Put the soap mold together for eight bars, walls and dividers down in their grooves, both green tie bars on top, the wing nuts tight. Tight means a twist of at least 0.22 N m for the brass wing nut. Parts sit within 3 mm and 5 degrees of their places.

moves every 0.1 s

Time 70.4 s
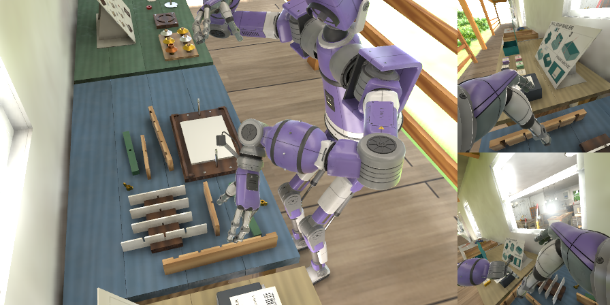C543 R496619492530559425422469445096t515488623i521606624m504606625r487607622e491656592 L499694398455588487471500596096t515512623i523394624m506394625r490460569e580642397

Lr500500495
L500501500t500497501i501506501m500503500
L500509500t500492501i501511501m500508500r500499497
L500518500t500488501i500514501m500512500
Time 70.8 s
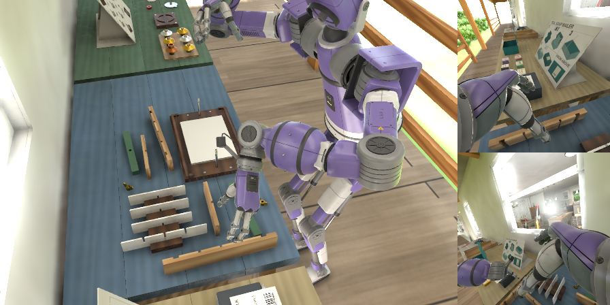C543 R496619492530559425422469445096t515488623i521606624m504606625r487607622e491656592 L499696398456589487471500596090t515507624i524403626m506399625r490460566e580642397

L500526499t500488500i500512500m500512500
L500529499t500489500i500511500m500512500
L500530500t500488500i500511500m500512500
L500529501t500486500i500512500m500512500e495509502
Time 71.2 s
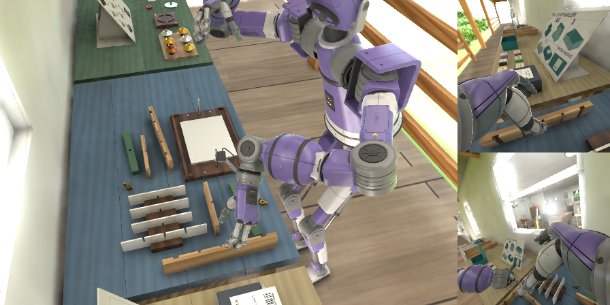C543 R496619492530559425422469445096t515488623i521606624m504606625r487607622e491656592 L499708398456589487471500596060t515492624i524418626m506415625r490459566e578648398

L500526501t500488500i500506500m500512500e495507502
L500522500t500496500i500505500m500505500e496507502
L501514500t500497500i500503500m500505500
Lt500497500
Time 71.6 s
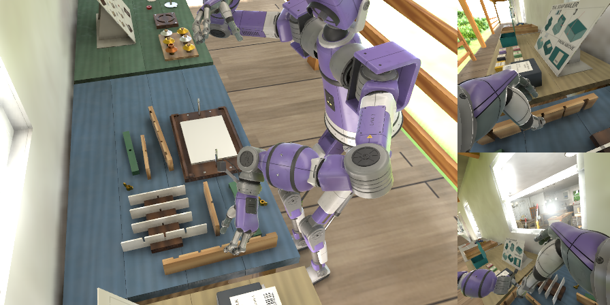C543 R495619492530559425422469445096t515488623i521606624m504606625r487607622e491656592 L499716398455588486471500596044t515484624i524425626m506424625r490459566e577650398

Lt500501500m500501500
Lt500491499i500505499m500505499r500500499
L499501500t500498500i500503500m500503500r500501500
L496506500t500496500i500505500m500505500
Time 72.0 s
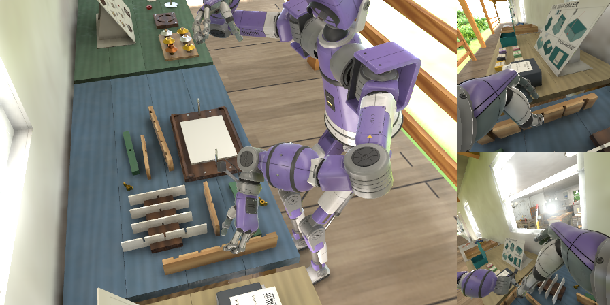C543 R496619492530559425422469445096t515488623i521606624m504606625r487607622e491656592 L499716398455588486471500596035t515479624i524429625m506428625r490460566e577651398

L494512501t500497500i500504500m500504500r500500501
L494516501t500496500i500505500m500505500
L495517500t500496500i500505500m500505500
L495516499t500496500i500505500m500504500
